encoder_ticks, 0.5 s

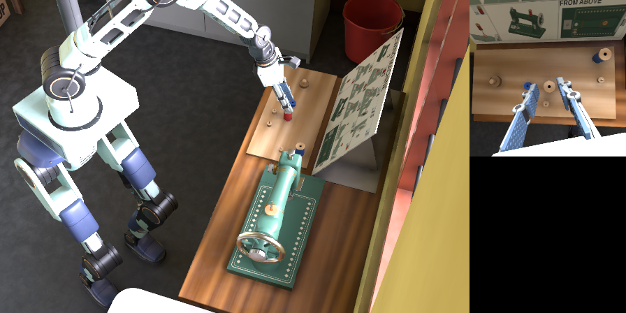R joints -54 45 6 97 -34 22 51, 389 500 90, 30 20 -93, 59 -81 1, 41. Torso joints 359. Base. Camera 1134 -585 1547, -40 45 -80, 76 65 -2
1439,2561,2118,3149,1657,2302,2630,41,359,0,0,2048

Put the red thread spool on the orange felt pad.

1438,2574,2111,3150,1654,2282,2634,41,359,0,0,2048
